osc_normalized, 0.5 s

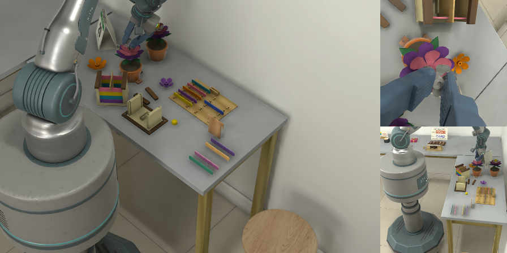R 456 372 808, -22 35 -91, -55 73 41, 13. Camera -303 -1030 2058, 41 56 -72, 82 -57 3

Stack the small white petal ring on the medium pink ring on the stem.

[0.008, 0.000, -0.017, 0.010, 0.041, 0.000, 0.75]
